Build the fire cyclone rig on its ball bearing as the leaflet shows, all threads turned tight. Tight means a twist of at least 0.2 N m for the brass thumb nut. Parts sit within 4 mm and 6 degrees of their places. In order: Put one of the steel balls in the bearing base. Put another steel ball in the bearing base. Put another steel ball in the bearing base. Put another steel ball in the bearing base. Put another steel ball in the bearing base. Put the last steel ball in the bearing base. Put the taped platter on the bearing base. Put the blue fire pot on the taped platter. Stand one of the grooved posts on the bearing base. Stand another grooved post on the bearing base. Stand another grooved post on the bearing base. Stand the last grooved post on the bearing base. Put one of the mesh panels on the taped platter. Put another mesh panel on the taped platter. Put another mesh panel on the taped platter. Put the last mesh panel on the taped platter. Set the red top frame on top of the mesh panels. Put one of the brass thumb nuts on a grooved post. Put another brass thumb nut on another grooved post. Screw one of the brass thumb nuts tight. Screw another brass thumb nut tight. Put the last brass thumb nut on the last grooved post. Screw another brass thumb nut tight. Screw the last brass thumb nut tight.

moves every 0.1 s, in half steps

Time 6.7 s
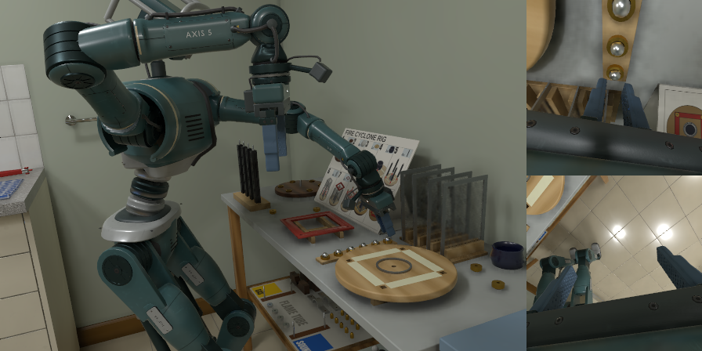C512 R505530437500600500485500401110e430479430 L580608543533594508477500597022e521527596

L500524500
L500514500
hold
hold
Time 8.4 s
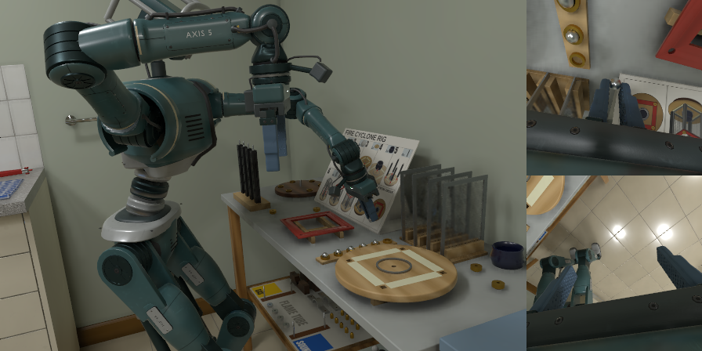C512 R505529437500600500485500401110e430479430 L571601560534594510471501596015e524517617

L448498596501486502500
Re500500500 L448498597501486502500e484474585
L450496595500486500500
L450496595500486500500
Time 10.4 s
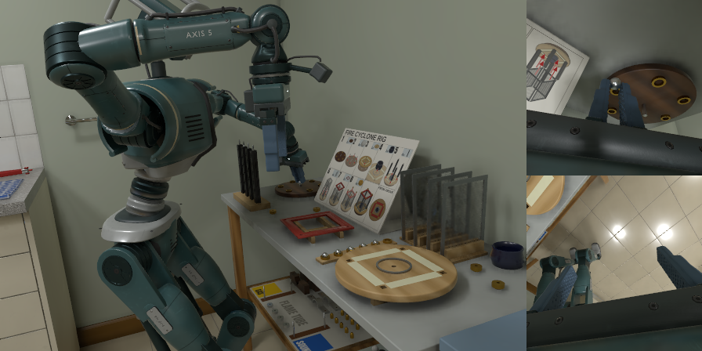C512 R505530437500600500485500401110e430479430 L531597669524594524429500570015e456517690

L486496606500486500500
L486496606500486500500
L486496606502488499500
L488496605502488499500
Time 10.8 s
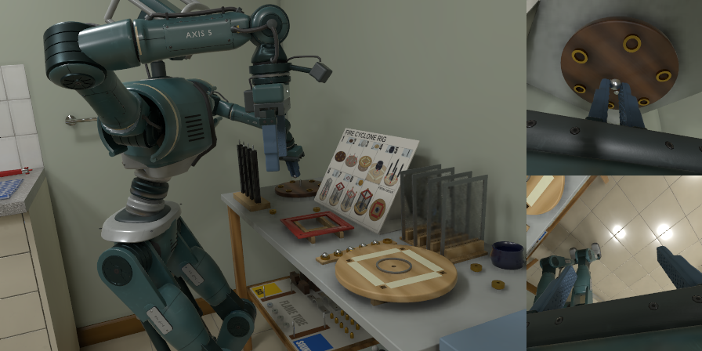C512 R505530437500600500485500401110e430479430 L528596693522594526422500563015e446517690

L487496603500488500500
L487498603500488500500e489504499
L488500597500488500500e496504499
L491514571502490499500e508502500
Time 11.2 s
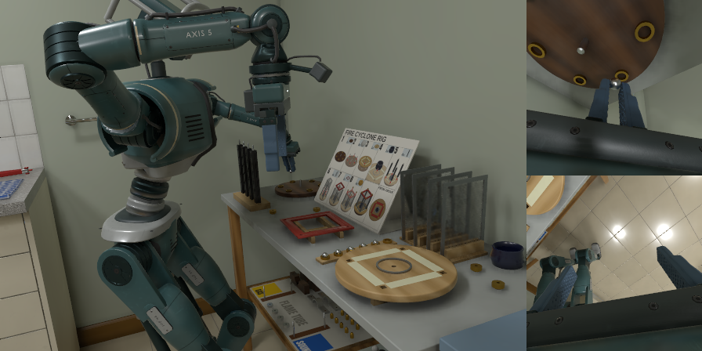C512 R505529437500600500485500401110e430479430 L525596715519594528417501555015e444518690

L495530543502494499500e515498500
L497540519e521498500
L499538504e518500499
L500522500
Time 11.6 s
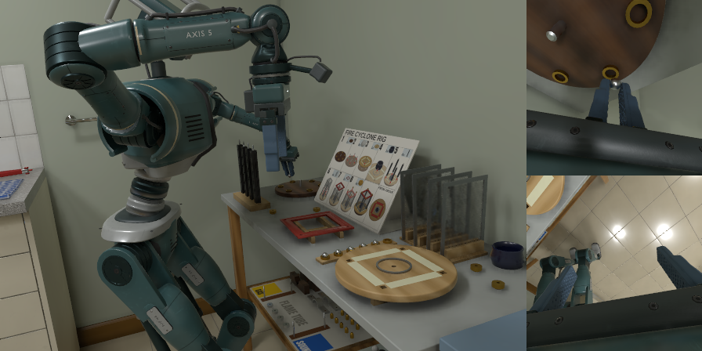C512 R505529437500600500485500401110e430479430 L524603721519594529415500553015e448518690

hold
L499502498
hold
L502502499
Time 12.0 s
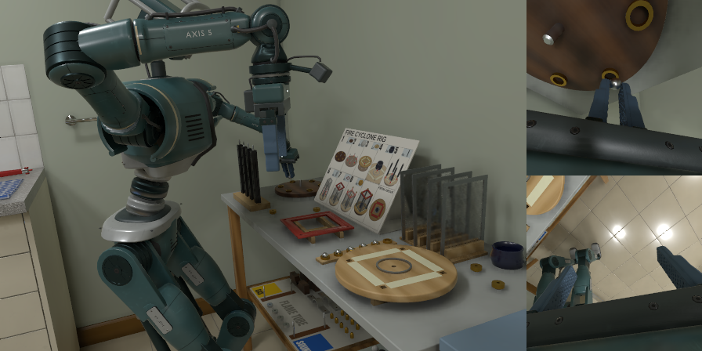C512 R505530437500600500485500401110e430479430 L524604721519594529415500553015e448518690

L509508502
L516516506498500501500
L512520505
L505518503500500500510
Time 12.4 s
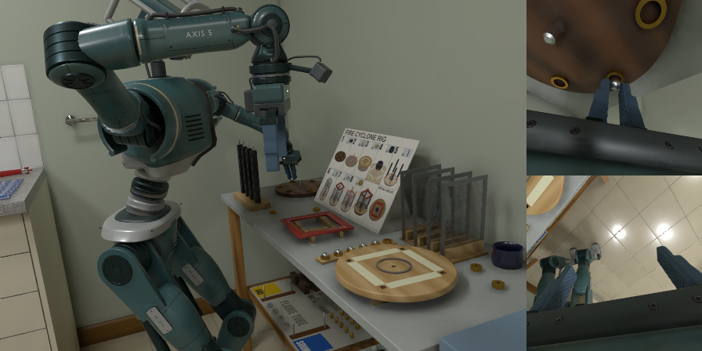C512 R505530437500600500485500401110e430479430 L527607722518594528415501553015e453517690

L502510499500500500508
L500502500
hold
L500498500
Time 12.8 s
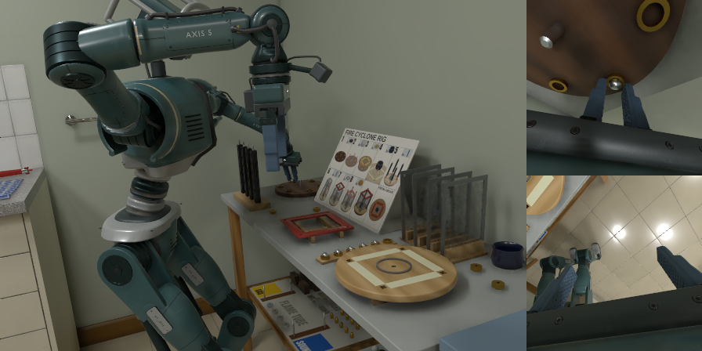C512 R505530437500600500485500401110e430479430 L527608722518594528415501553023e454517690

L500476500
L501450496
L502440468
L504444439498500501500
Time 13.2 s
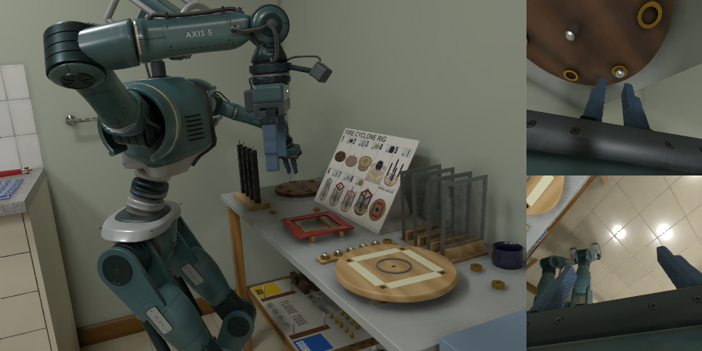C512 R505529437500600500485500401110e430479430 L527598717519594528415501553023e449517690

L504468412497500503500
L506492396495500504500
L507504390495500504500
L507506390495500504500
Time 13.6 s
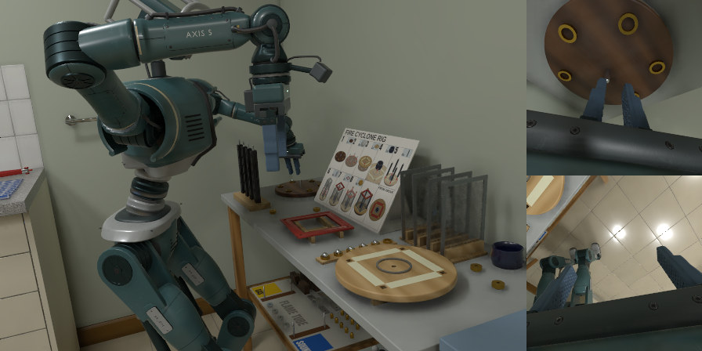C512 R505530437500600500485500401110e430479430 L528596694516595525415500553023e448517690

L507506390495500504500
L507504390493500504500
L506504388493500504500
L506504388495500504500
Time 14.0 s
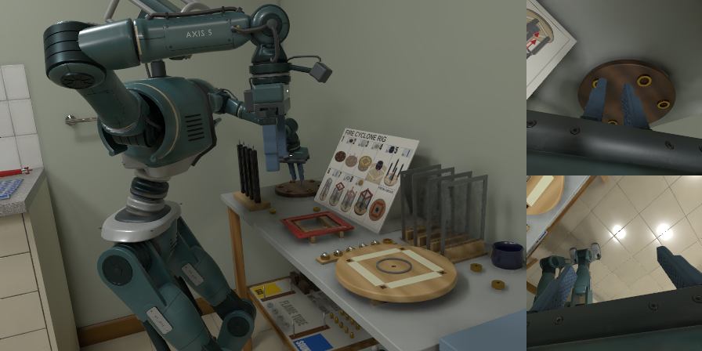C512 R505529437500600500485500401110e430479430 L529597670514597521415500553023e457516690

L505506391495500504500
L507504390495500504500
L509504390495500504500
Re500500500 L511504391495500504500e581496471
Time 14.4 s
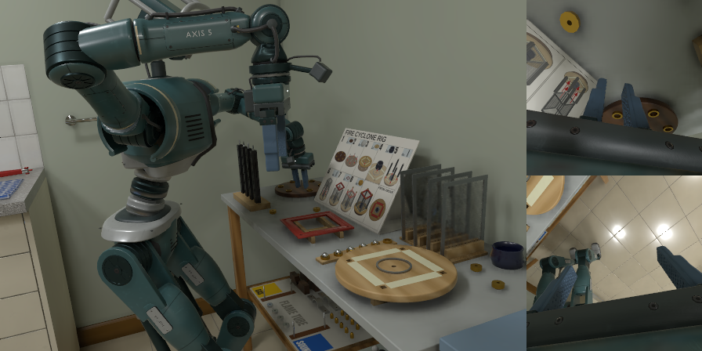C512 R505530437500600500485500401110e430479430 L531598646511598518415500553023e472516686

L516504392494500502500e585494464
L522502392494500502500e589494454
L524504394493500504500
L529504394495500504500
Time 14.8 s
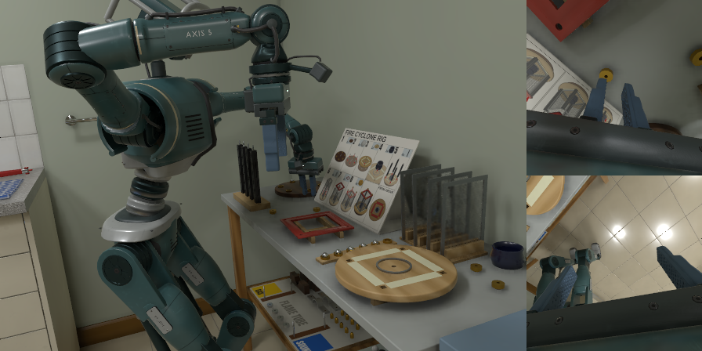C512 R505529437500600500485500401110e430479430 L535599623509599514415500553023e491515676

L531506394495500504500
L535504395495500504500
L538502398494500502500
L540504399494500502500
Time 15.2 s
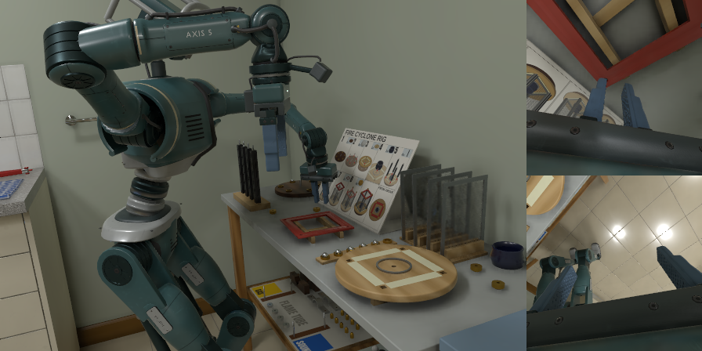C512 R505529437500600500485500401110e430479430 L543599599506599510415500553023e508518660

L545504400492502502500
L545504402495502504500
L545504400495500504500e543510407
L545502400494500502500e536508405
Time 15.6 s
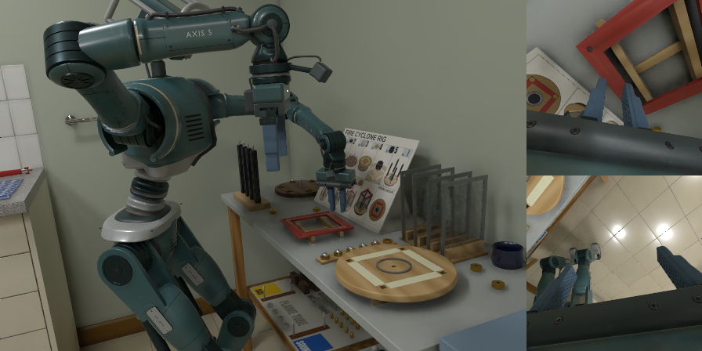C512 R505529437500600500485500401110e430479430 L553600577503600506415499553023e518521641

L545502400494500502500
L545504400494500502500
L545504400494500502500
L545504402494500502500
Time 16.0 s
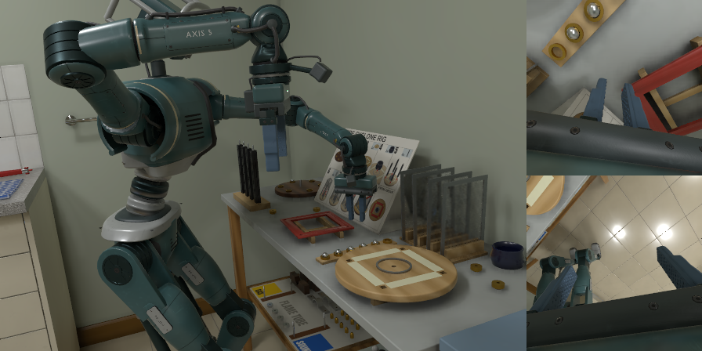C512 R505530437500600500485500401110e430479430 L562601555501600503415500553023e523524619

L544504405494500502500
L540506414496500501500
L528518442
L515526473498500501500
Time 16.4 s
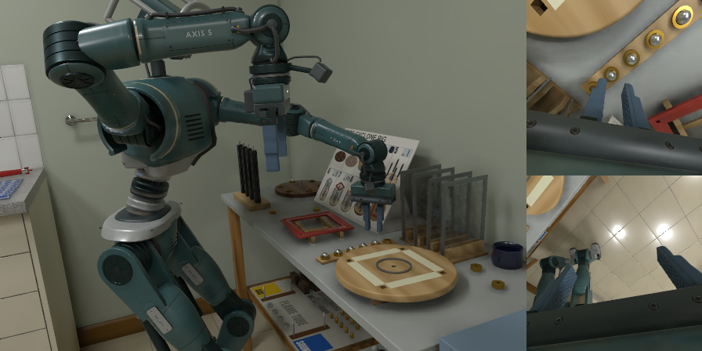C512 R505530437500600500485500401110e430479430 L569604539499600500415499553023e520529595

L506520492
hold
hold
hold
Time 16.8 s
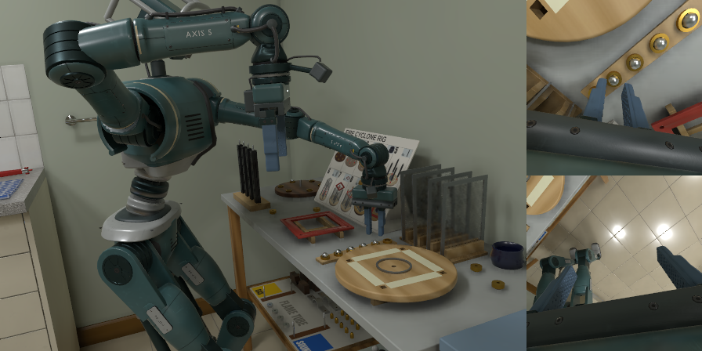C512 R505530437500600500485500401110e430479430 L569605539499600500415500553023e519531592

L503516503501502498500
L503530503
L501532502499500498500
L501526502
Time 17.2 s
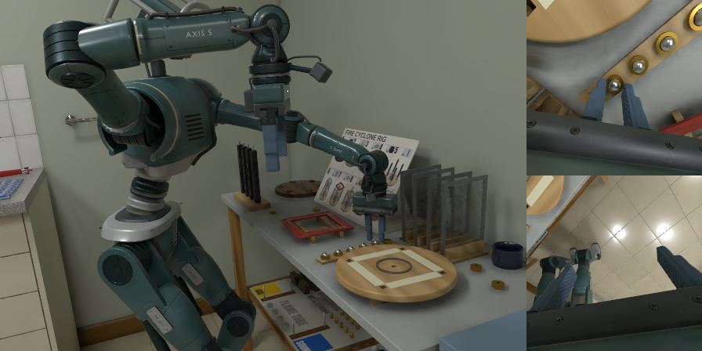C512 R505530437500600500485500401110e430479430 L570611539501600500415501553023e518533591

L501516502
hold
L500502500
L500502500500500500477
hold
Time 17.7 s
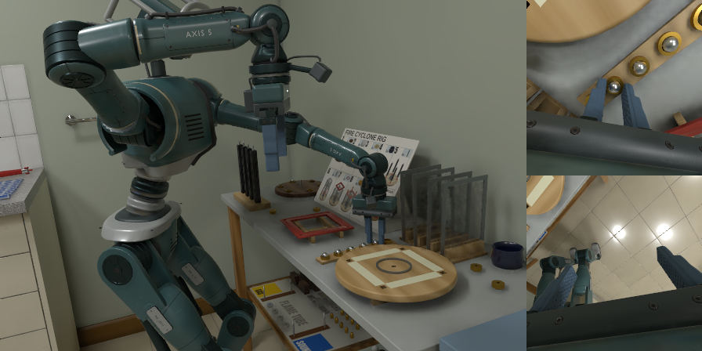C512 R505529437500600500485500401110e430479430 L570612539501600500415501553019e518534590

hold
hold
hold
hold
L500476500
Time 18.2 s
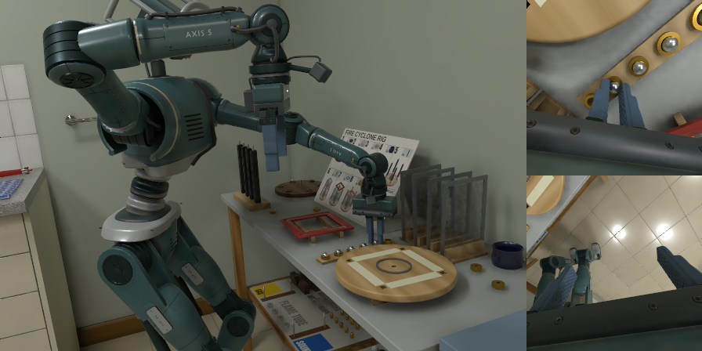C512 R505530437500600500485500401110e430479430 L570612539501600500415501553015e518534590

L497452505
L485452529500496500500
L469468554500492500500
L458480574500490500500
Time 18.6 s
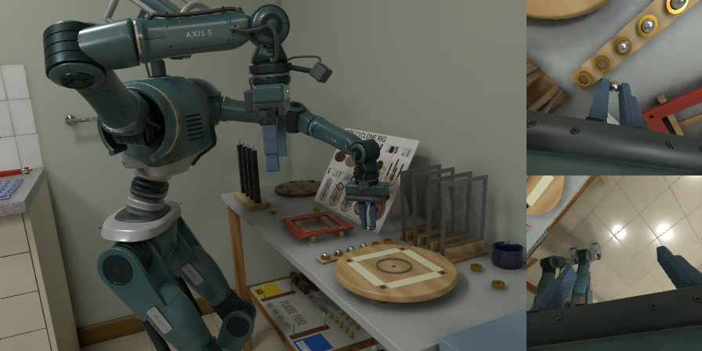C512 R505530437500600500485500401110e430479430 L565603547502600500413502550015e522528604

L448490587501488502500
L443496595501488502500
L442500597501488502500
L444500597501486502500
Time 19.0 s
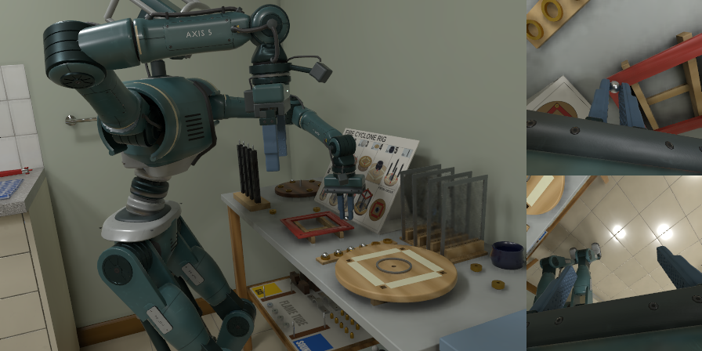C512 R505530437500600500485500401110e430479430 L553602568502600500409501542015e521524630

L444498597501486502500
L442498597500486500500
L442500597500488500500
L444500597501488502500e449482591
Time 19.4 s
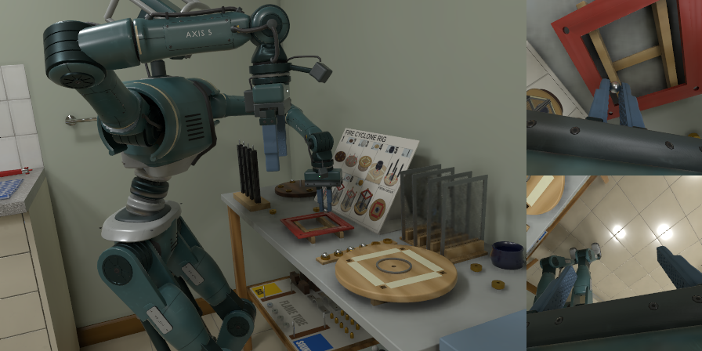C512 R505530437500600500485500401110e430479430 L541602589502600500406502533015e513522652

L446498596501486502500
L448498597501486502500
L453498598500488500500
L460500602500486500500
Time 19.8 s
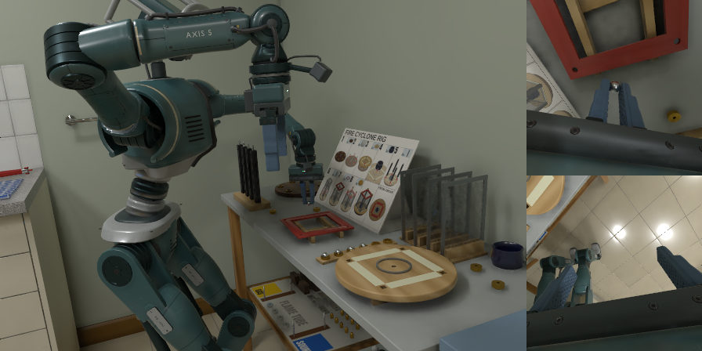C512 R505529437500600500485500401110e430479430 L530601611502600500403502523015e498519671

L469500606501486502500
L478498608501486502500
L487498610500486500500
L500498610502486499500
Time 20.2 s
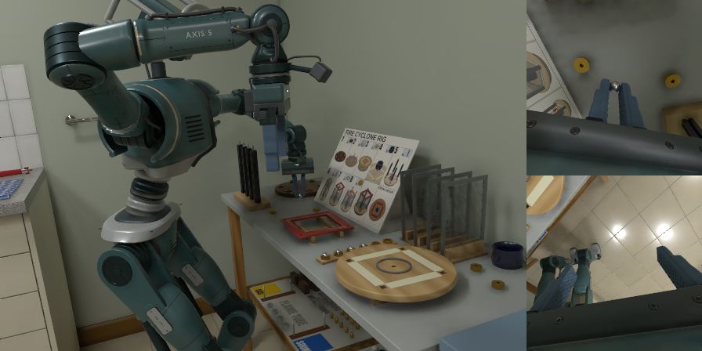C512 R505529437500600500485500401110e430479430 L527601634501600499401501512015e478518684

L508500610502486501500
L516500610501486502500
L524498608500488500500
L528498608500488500500
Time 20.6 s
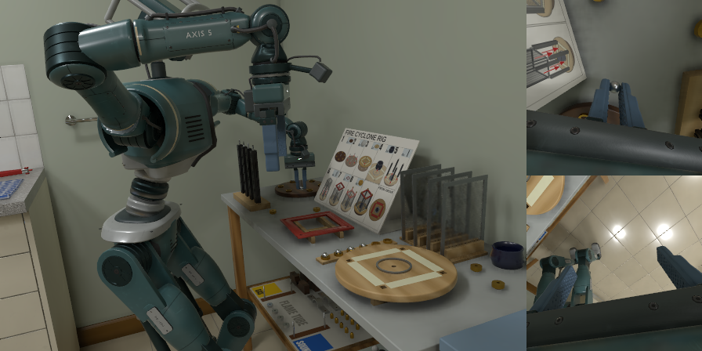C512 R505529437500600500485500401110e430479430 L531601658501600500400501503015e467517688

L528498606502488499500
L530498606502486499500
L530498606500486500500
L530498606500488500500e518496497
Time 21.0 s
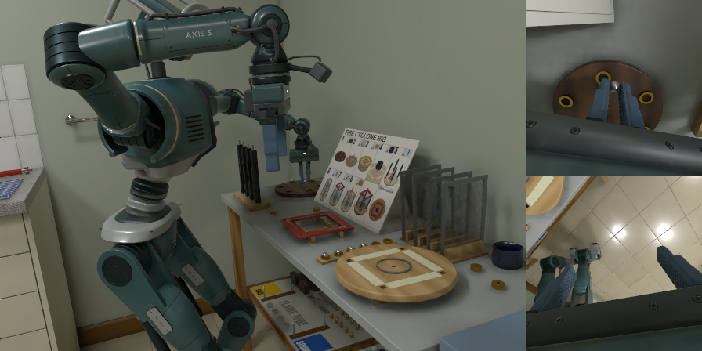C512 R505529437500600500485500401110e430479430 L537600681500600499400500492015e466517688

L530498608502488499500e527496492
L530498606501488498500e535500490
L530500606502486499500
L526500601502488499500
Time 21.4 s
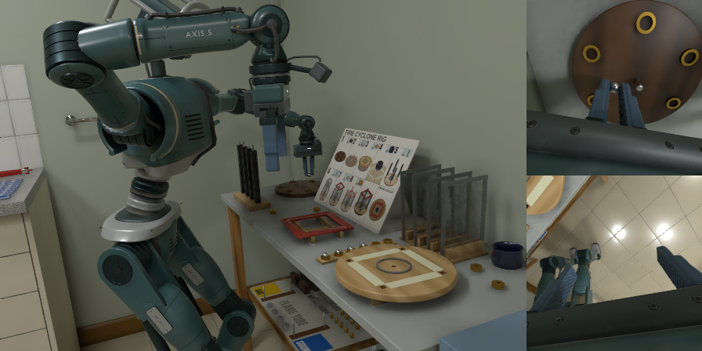C512 R505530437500600500485500401110e430479430 L544600705501600500401501483015e474517685

L524500587502490499500
L519506569502490499500
L512522542
L505532517
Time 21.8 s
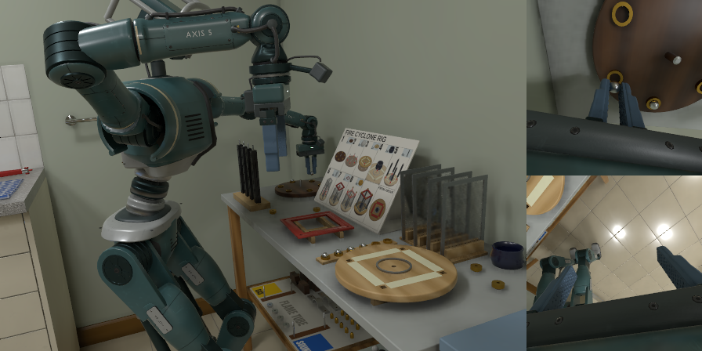C512 R505530437500600500485500401110e430479430 L547603717501600500402501478015e486522679

L502522506
hold
hold
L499502498
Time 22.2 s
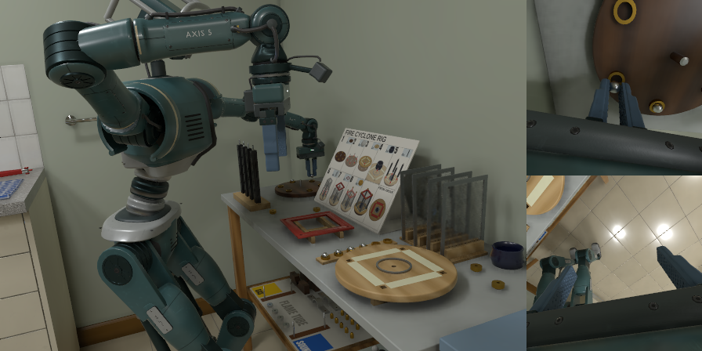C512 R505529437500600500485500401110e430479430 L547605717501600500402501478015e488524678

L497510497498500501500
L496518495496500501500
L499520496
L499516498500500500510
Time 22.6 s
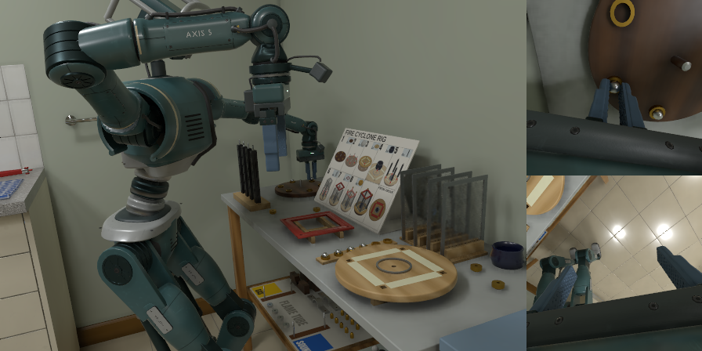C512 R505530437500600500485500401110e430479430 L547609716501600499402500478015e489526677

L500508500500500500508
hold
hold
L500496500
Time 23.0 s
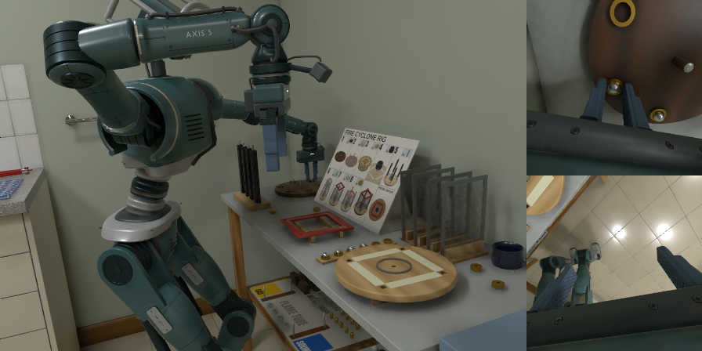C512 R505530437500600500485500401110e430479430 L547609716500600499402500478023e489527676

L500474500
L496450495
L489444474
L482450449
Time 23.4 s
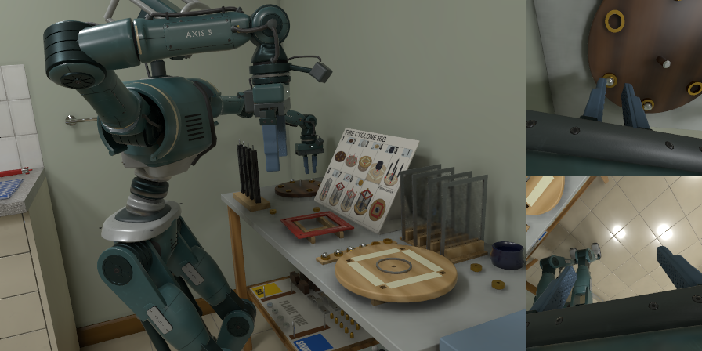C512 R505530437500600500485500401110e430479430 L545599713501600499402500478023e483520681

L477466425
L472488406
L467502395
L466504391
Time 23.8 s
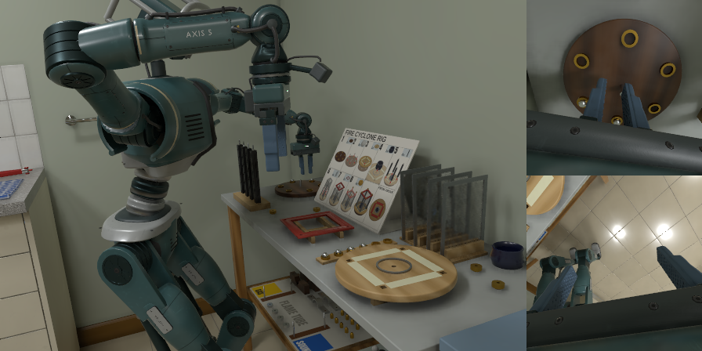C512 R505530437500600500485500401110e430479430 L539597692501600499403501478023e468516687

L466504391
L466506391
L466506391
L466504391
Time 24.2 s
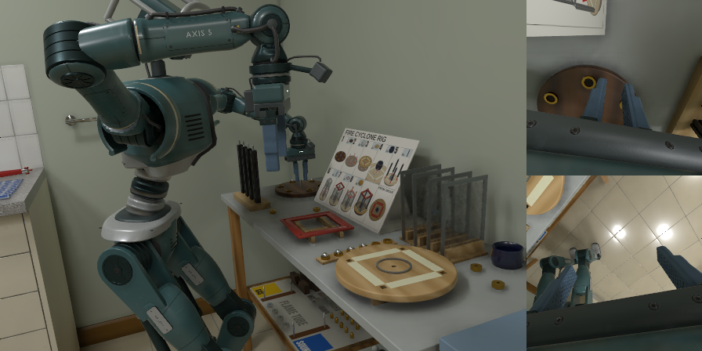C512 R505530437500600500485500401110e430479430 L531597669501600499402501478023e462515689

L466504393
L466504391
L470504392
L474504393
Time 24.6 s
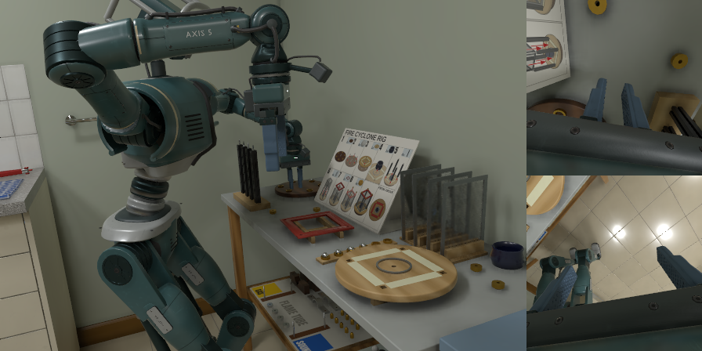C512 R505529437500600500485500401110e430479430 L524598645501600499402500478023e465516688

Re500502500 L482504391e559502481
L488504389e575498473
L500500390
L508504388
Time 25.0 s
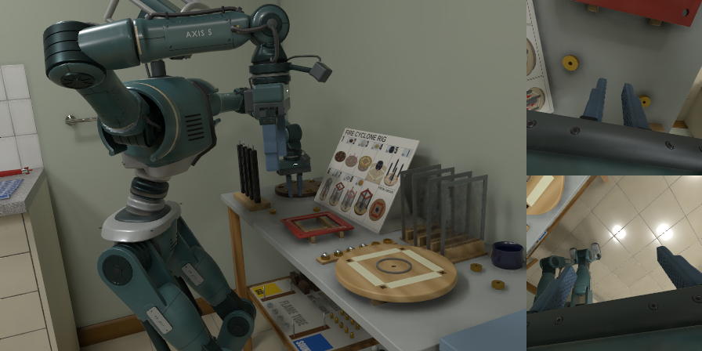C512 R505529437500600500485500401110e430479430 L522599621500600499402500478023e481516683

L519504391500498500500
L529504394
L536504399500500500500
L544502398e582506415
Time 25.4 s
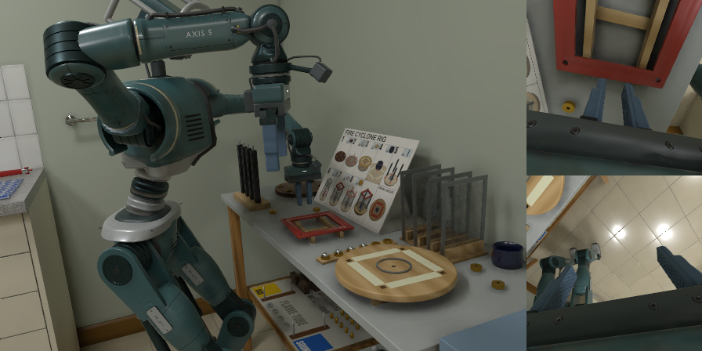C512 R505530437500600500485500401110e430479430 L529600598500600500403500478023e501519668

L549502399e573506411
L551502401e562508410
L551504401e553510408
L549504401e545514402
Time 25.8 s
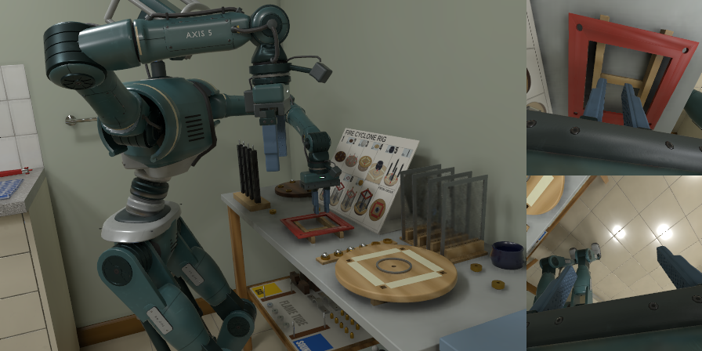C512 R505530437500600500485500401110e430479430 L540600576500600500403500477023e516521647

L549502401e536512405
L552502403500500500500e530512398
L552504403e522514394
L551504401
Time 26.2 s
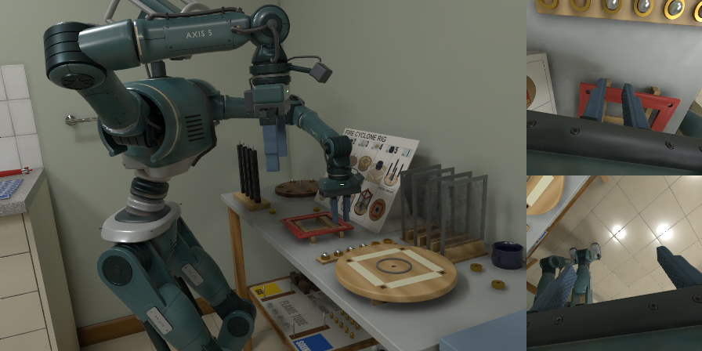C512 R505530437500600500485500401110e430479430 L551601554499600500403499477023e523524625

L550504403
L549502407
L538512429
L520524461
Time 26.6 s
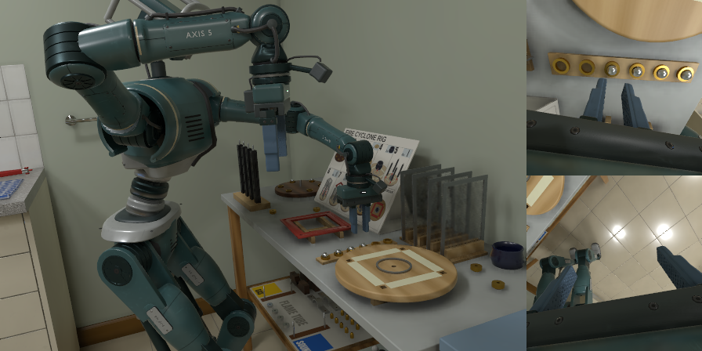C512 R505530437500600500485500401110e430479430 L559603536499600500403499477023e522528601

L511524487
L506512498
hold
hold
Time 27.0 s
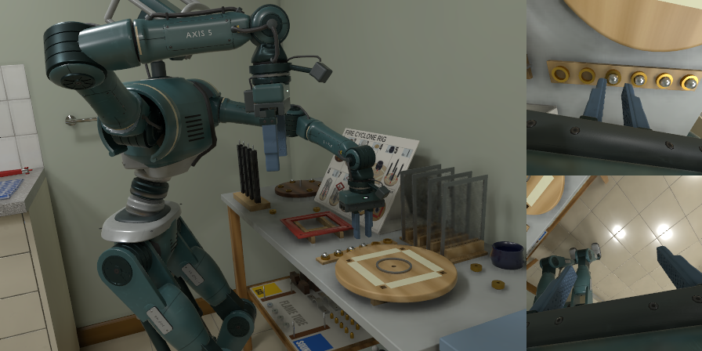C512 R505529437500600500485500401110e430479430 L560605535500600500403500477023e521530597

L502516499
L502530499
L500534500
L501528502
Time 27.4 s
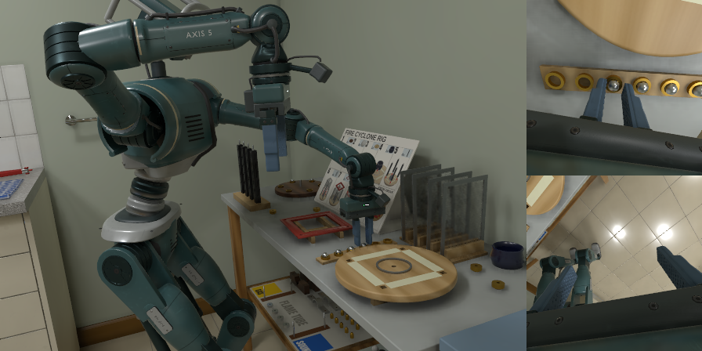C512 R505530437500600500485500401110e430479430 L560611535500600500403500477023e520533596

L501516502
hold
hold
L500502500502500499478
hold
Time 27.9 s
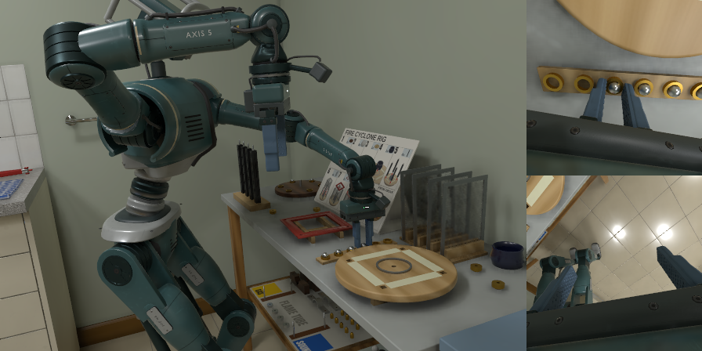C512 R505529437500600500485500401110e430479430 L560612536500600500403500478022e520534595

L500502500500500500500
hold
hold
hold
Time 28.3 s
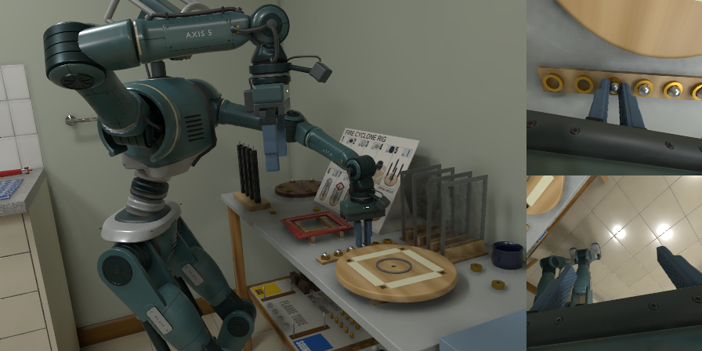C512 R505530437500600500485500401110e430479430 L560612535500600500403500478015e520534595

L500476500
L500454506
L490450538
L479464572
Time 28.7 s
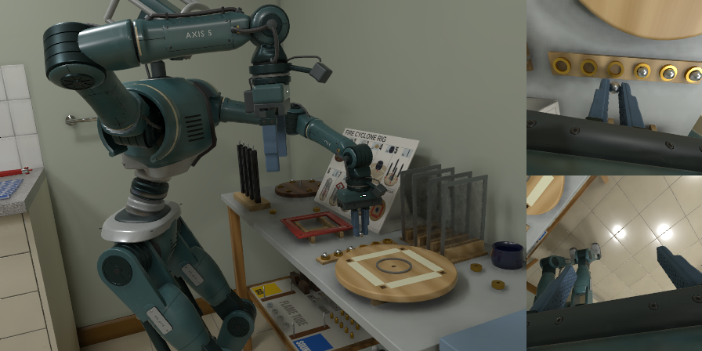C512 R505530437500600500485500401110e430479430 L559604541501600500403501478015e522529601

L472480595
L471492604
L469498606
L469498606
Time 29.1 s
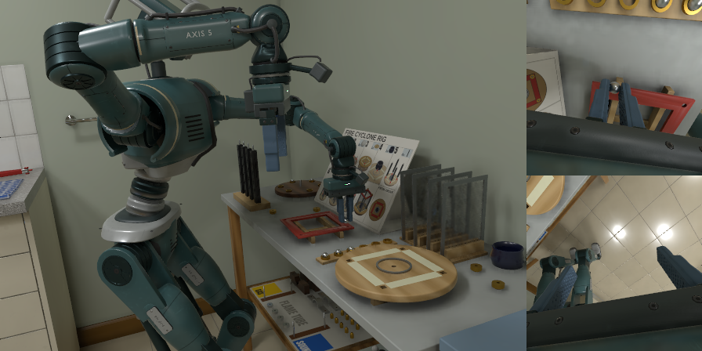C512 R505530437500600500485500401110e430479430 L552602563500600500403500478015e522525626

L469500606
L469500604
L469498606
L469498604e453484592
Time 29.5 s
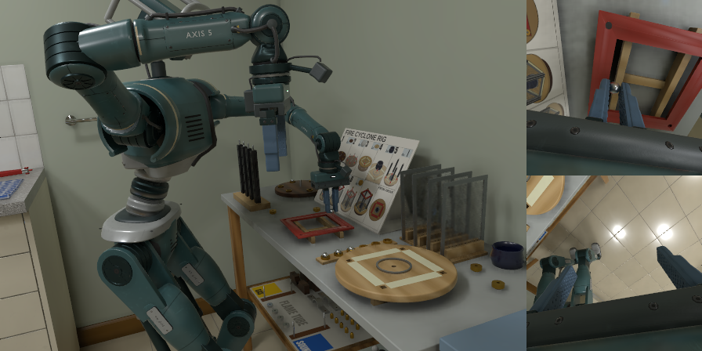C512 R505529437500600500485500401110e430479430 L546602586500600500403500478015e515522648

L469498604500500500500e449482585
L471498604
L469500604
L469500606
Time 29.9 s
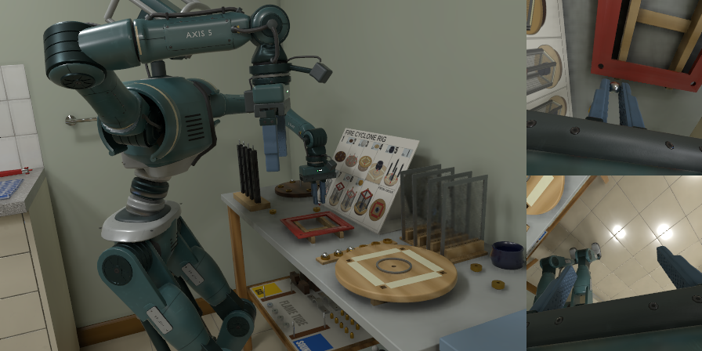C512 R505530437500600500485500401110e430479430 L539601609501600499403501478015e502519667

L471498604
L471498604
L471498604
L469500604
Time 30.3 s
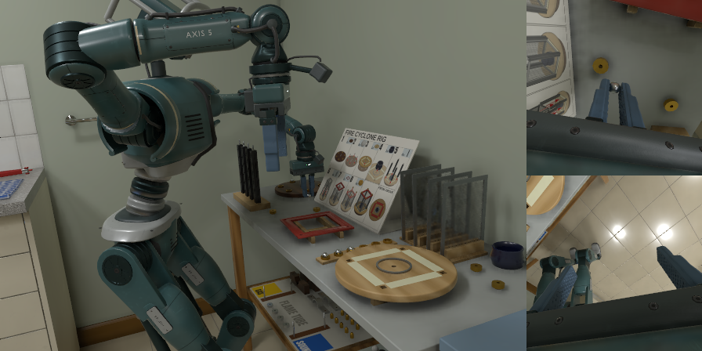C512 R505530437500600500485500401110e430479430 L533601632501600499403501478015e484518680

L468498602
L469498604
L471498604
L471498604
